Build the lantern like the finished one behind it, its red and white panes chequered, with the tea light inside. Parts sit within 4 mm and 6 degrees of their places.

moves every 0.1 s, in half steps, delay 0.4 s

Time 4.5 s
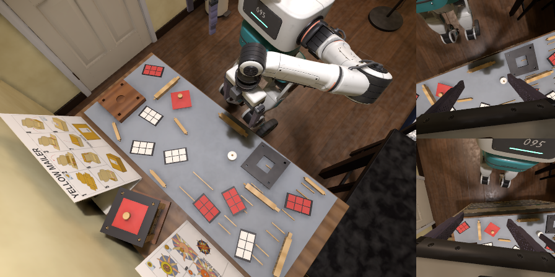C570 R491652420500600500558500419128e483598493 L525676339500600500559500419128e598621330

hold
B500500503
B500500512
B500500524
L502500499 B500500535
B500500545
R502500499 L502500499 B500500555
B500500563
L502500499 B500500569
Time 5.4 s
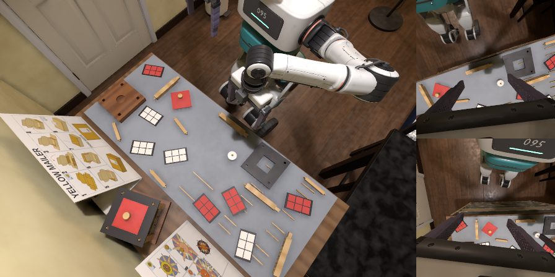C570 R493652415500600500562500422128e482598490 L530676337500600500562500422128e602621331

R502500499 L503500501 B500500574
B500500577
B500500578
B500500576
B500500573
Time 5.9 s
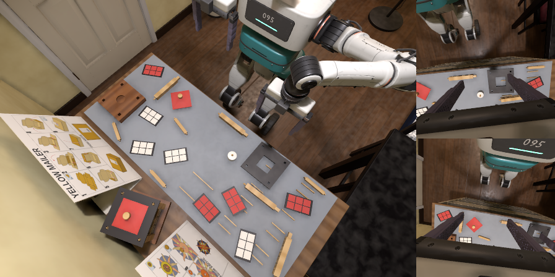C570 R506652395500600500580500440128e476598462 L562676328500600500580500440128e635621342

B500500569
B500500563
B500500555
B500500545
L497500499 B500500535
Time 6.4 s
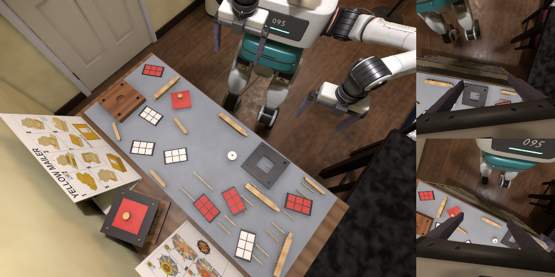C570 R526652377500600500594500465128e478598433 L598676329500600500594500465128e664621363

R497500499 B500500524
B500500512
L497500499 B505500501
R498500501 B516500492
B532500484
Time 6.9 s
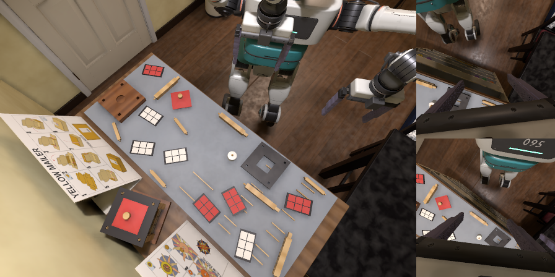C570 R538652370500600500598500480128e482598419 L617676334500600500598500480128e677621376

B545499478
L498502494 B554499475
B556499474
B552499476
B544499480
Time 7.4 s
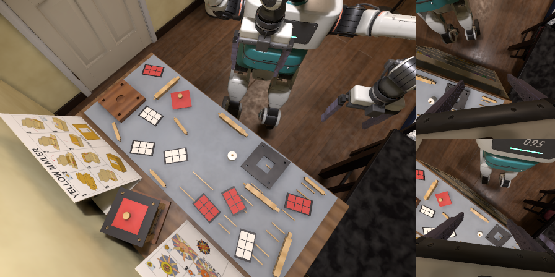C570 R534652362500600499598500478128e480598413 L612675324500600500598500478128e675621369

B531499485
B515499492
hold
L503498505
hold
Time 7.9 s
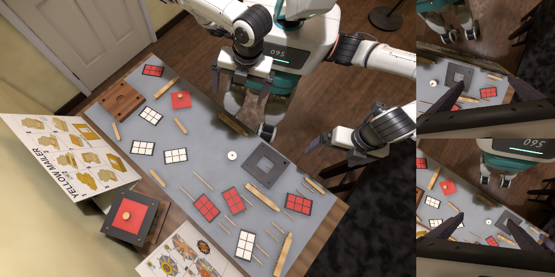C570 R520652339500600500595500469128e470599395 L594676294500600500595500470128e660621333

hold
hold
hold
hold
R500494500e500494500 L500494500e500494500
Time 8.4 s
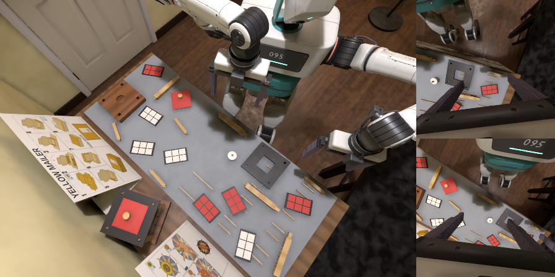C570 R518652338500600500595500469128e469598393 L593676293500600500595500469128e657621329

R500480500e500480500 L500480500e500480500
R500462500e500464500 L500462500e500464500
R500452500e502456499 L500452500e498456501
R500450500e503456501 L500450500e498454501
R500454500e503458501 L500454500e498458501
R500458500e500460500 L500458500e500460500
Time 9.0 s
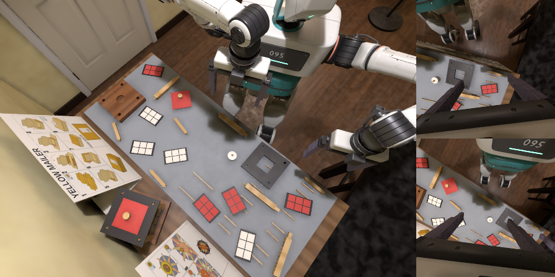C570 R518648338500600500595500469128e469594393 L593671293500600500595500469128e657617329

R500466500e497460499 L500466500e502462499
R500480500e496468501 L500480500e502470499
hold
hold
hold
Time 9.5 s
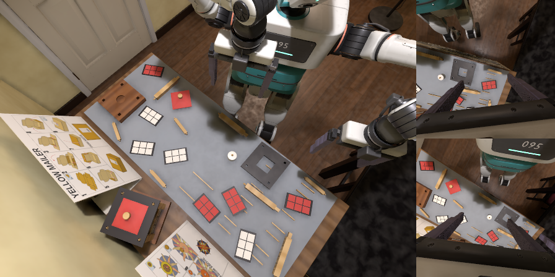C570 R518635338500600500595500469128e469583393 L593659293500600500595500469128e657605329

hold
hold
R483496504500502500460
R463498510500504500460
R430514518500506500460
R403536527500508500463e430532550
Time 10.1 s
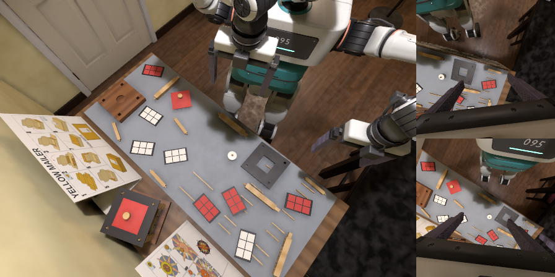C570 R518635338500600500595500469128e469581393 L593658293500600500595500469128e657604329

R386552531500510500500e422542560
R384560532500512500500e425552560
R386564531501512502500e430560557
R388566530501512502500e437564557
R388566530501512502500e445568559
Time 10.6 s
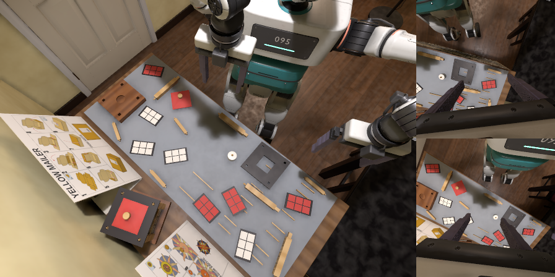C570 R505638342500600500594500465088e458585400 L593658293500600500595500469128e657604329

R388568530501512502500e453572559
R388570530501510502500e460574558
R388570530501510502500e468574556
R389572529501512502500e474578551
R391574528499512503500e481580547
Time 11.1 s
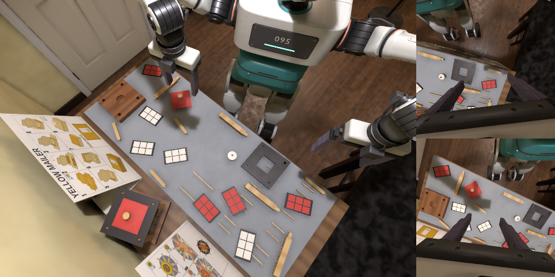C570 R474656351501600500589499454083e440602416 L593658293500600500595500469128e657604329

R391574528499512503500
R391574528501512502500
R392576529501512502500
R394578528499512503500
R399578525499510503500
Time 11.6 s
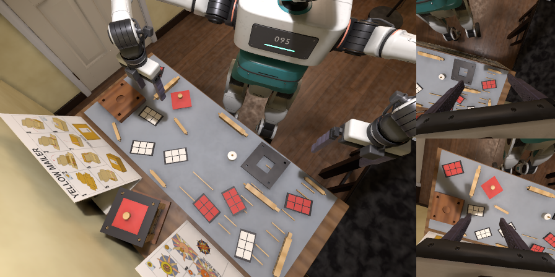C570 R444676359501600500584499445083e431624431 L593658293500600500595500469128e657604329

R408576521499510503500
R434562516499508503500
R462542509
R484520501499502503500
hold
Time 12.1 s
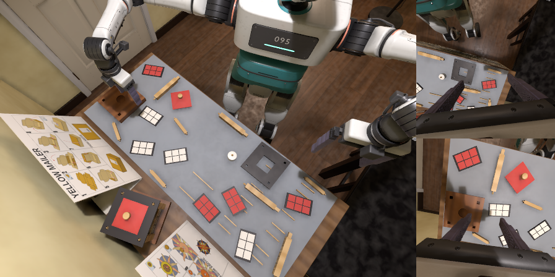C570 R416697367501600500578499437083e431637440 L593658293500600500595500469128e657604329

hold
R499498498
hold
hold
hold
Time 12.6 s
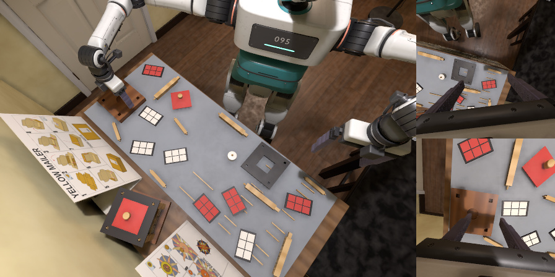C570 R406707369500600500575500434083e431639440 L593658293500600500595500469128e657604329

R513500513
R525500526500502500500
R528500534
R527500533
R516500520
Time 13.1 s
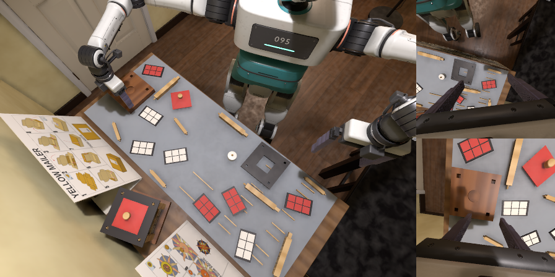C570 R406707369500600500575500434083e431638440 L593658293500600500595500469128e657604329

hold
hold
hold
hold
R511500512
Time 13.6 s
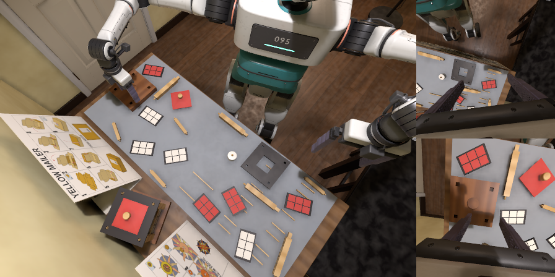C570 R412707376500600499574500433083e433645449 L593658293500600500595500469128e657604329

R521500524
R525500529
R522500526
R514502517
hold
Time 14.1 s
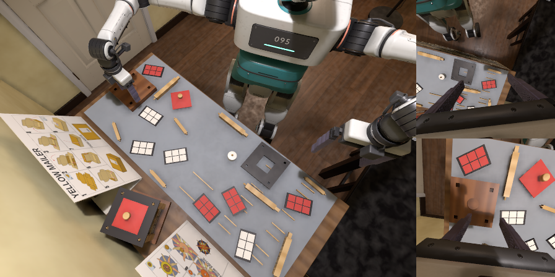C570 R413707377500600500574500433083e434646449 L593658293500600500595500469128e657604329

hold
hold
hold
R500506500
R500516500e501492504
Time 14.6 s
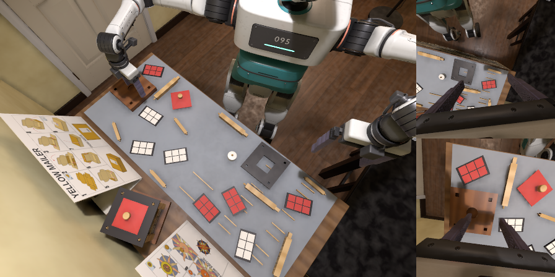C570 R417707383500600500574500433083e436651455 L593658293500600500595500469128e657604329

R500530500e499486503
R500538500e501490504
R498538501
R498534501500500500500
R500522500
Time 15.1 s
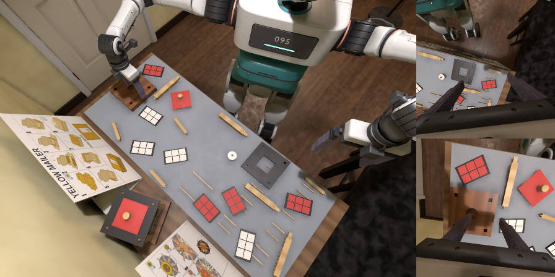C570 R417709383500600500574500433083e436650455 L593658293500600500595500469128e657604329

R502510499
R502504499
R500502500
hold
R500500500500500500464
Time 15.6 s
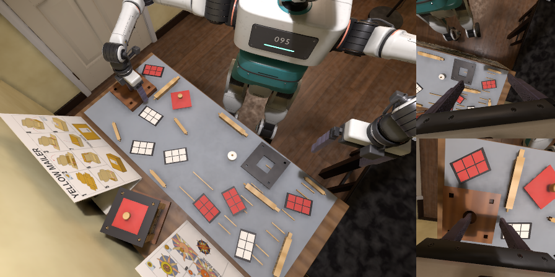C570 R417718383500600500574500433083e436648455 L593658293500600500595500469128e657604329

hold
hold
hold
hold
hold
hold
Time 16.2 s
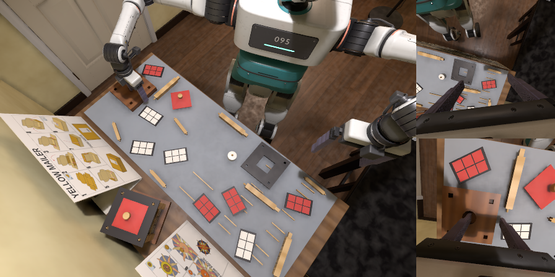C570 R417718383500600500574500433071e436648455 L593658293500600500595500469128e657604329

hold
R502484499500506500500 L492508503500500500460
R506464494500514500500 L480518506500498500460
R525442476500526500500 L465534509500496500460
R549428458501538502500 L450548512500496500500
R568438444501544502500 L444556514500496500500
R581456434500546500500 L442558515500494500460e462502480
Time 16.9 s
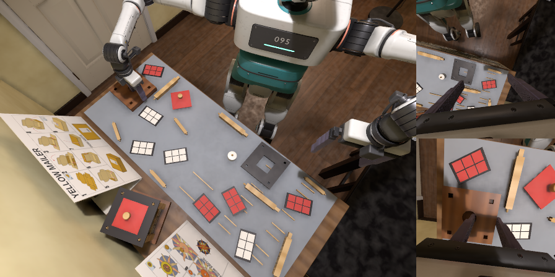C570 R418717383500600500573500432061e436648456 L592659293500600500595500469128e657604328

R587472429500548500500 L442560515501494502468e461502481
R589480425500550500500 L442562515499496503500
R591488424500550500500e490446410 L444564514498496501500
R592494426500548500500e497444403 L447564514500494500500
R591500427500548500500e507444396 L453566512501494502500
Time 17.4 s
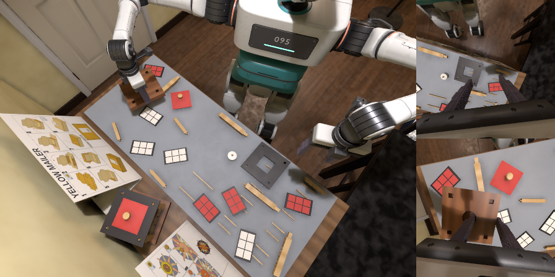C570 R432703371501600500545500411061e432642446 L579672296501600500596499473067e649605323

R592504426502548499500 L459564511499494503500
R591506424500550500500 L476550507
R591510424500550500500 L489532505
R591516427500548500500 L497514502
R589520425500548500500e550480392 L500504500
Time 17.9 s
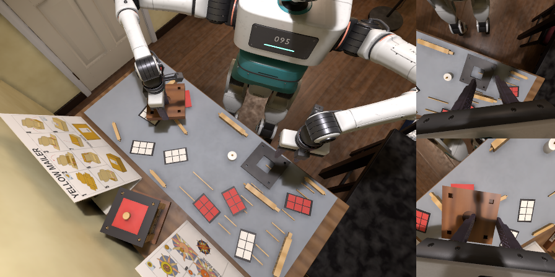C570 R456701351500600500500500400061e430628421 L564689300501600500598499478056e636608317

R584526429499548498500e554488401
R577530436499544498500e554498413
R555530456499532498500
R531526474499520498500
R511514488499510498500
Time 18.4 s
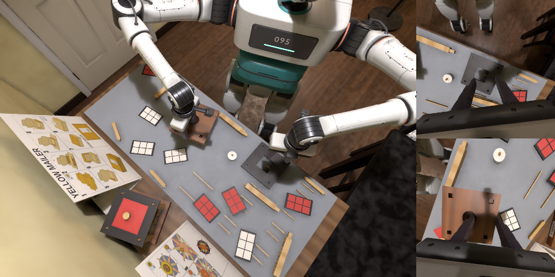C570 R480705331499600500455500411061e440620391 L560697301500600500598500480056e632611315

hold
hold
R500496500502500499500
hold
hold
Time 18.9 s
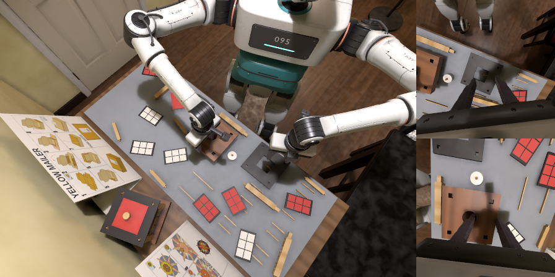C570 R493712320500600499433499426061e449621376 L561697301500600500598500479056e632611315

hold
R500502500
R500508500
R500514500
R501520502
R501520502
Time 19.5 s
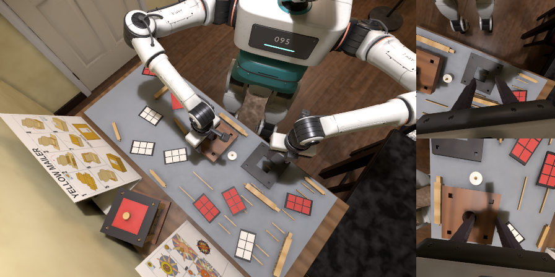C570 R493712320500600500433500426061e449621376 L561697301500600500598500479056e632611316

R501518502
R500510500
R500504500
hold
hold
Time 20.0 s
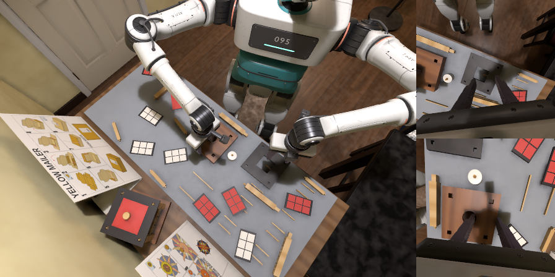C570 R493717320500600500433500426061e449624375 L561697301500600500598500479056e632611315

hold
R500502500500500500521
hold
hold
hold
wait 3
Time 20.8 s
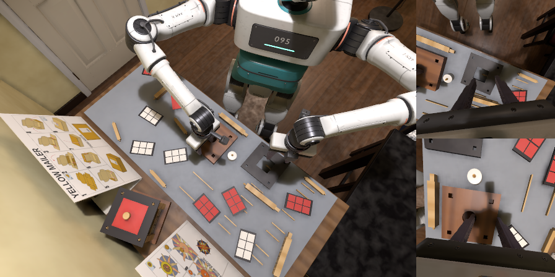C570 R493718320500600500433500426065e449625375 L561697301500600500598500479056e632611316

hold
R498486504500504500500 L497492499500494500500
R492472513500510500500 L491484501500488500500
R472460533498528501500 L476480507500480500500
R452460557500544500460 L461482510500472500500
R437468574500554500460 L449490510500466500500
R432476582500556500460e454490596 L443500512500464500500
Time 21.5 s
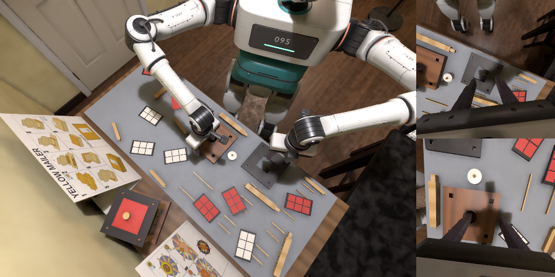C570 R492715321500600500431500428082e448623377 L560695301500600500599500484056e632610316

R432482585500556500500e458496606 L443510512500464500500
R432488585503558501500e459524607 L443514512500464500500
R430492586503558501479e466544610 L445516511500466500500
R430494586503556501500e475550616 L445518511500466500500
R430496586503556501500 L447522511500464500500
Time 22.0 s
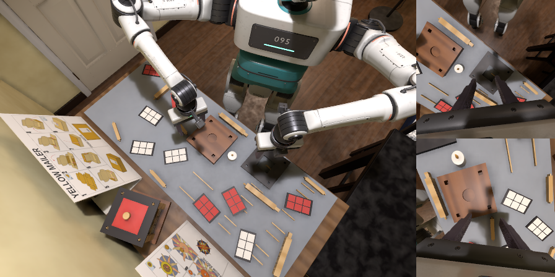C570 R478708338500600499407500463072e438620395 L548693304500600500599500511056e622608316

R430498586503558501500 L449524510498464501500e446506510
R429502584501558502500 L449528510498466501500e446508510
R427506585501556502500 L451530509501466502500e448514509
R431514583503554501500 L457536507501466502500
R438520576503550501500e535554580 L464538507498468501500
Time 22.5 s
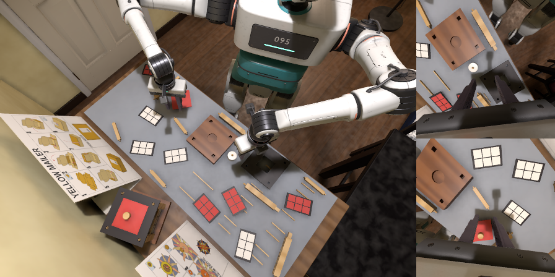C570 R458706364501600499402501522041e430635434 L532699307501600500588499547056e603610318

R454522553503538501500 L477532506498476501500
R472522531502526503500 L489520502498486501500
R489514512502512503500 L499510498500494500500
hold
L500500500
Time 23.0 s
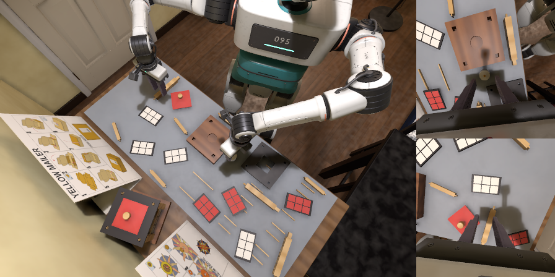C570 R443709383501600499422501562041e437650456 L522708309501600500572500569056e592614320

R499500498500500500500
hold
R500500500 L500500500
hold
hold
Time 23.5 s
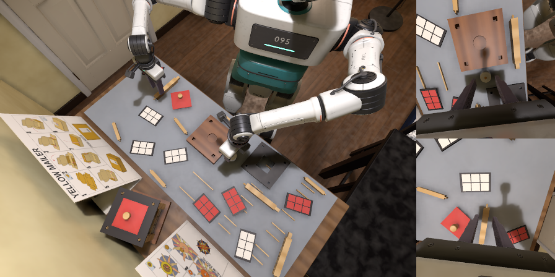C570 R440711385500600500427500568041e439652460 L521710309500600500569500572056e590615320

L500508500
L500518500
L500530500
L500538500
L500540500
L500534500
L502524499
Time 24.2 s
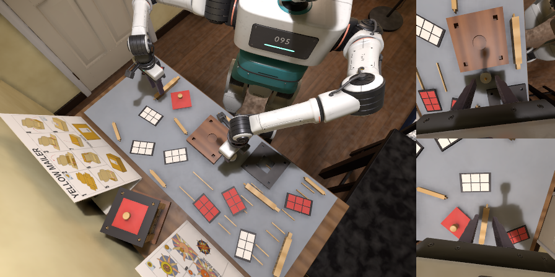C570 R440711385500600500427500568041e439652460 L521713309500600500569500572056e590617319

L502512499
L500504500
hold
L500500500500500500478
hold
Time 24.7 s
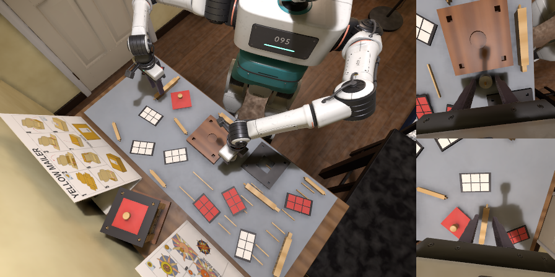C570 R440711385500600500427500568041e439652460 L521721309501600500569500572056e588622319

hold
hold
hold
hold
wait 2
Le507508496
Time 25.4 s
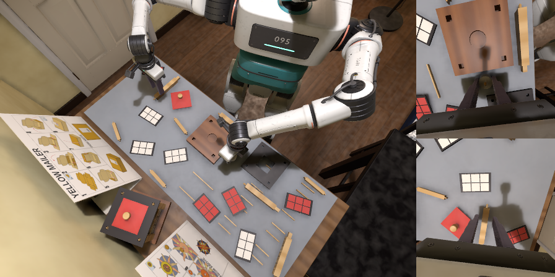C570 R440711385500600500427500568041e439652460 L521721309500600500569500572036e588622319

Le515526487
Le521544481
Le521552481
Le519550485
Le518554488
L498498501e513556491
R501490502507500493500 L497486502e509536496
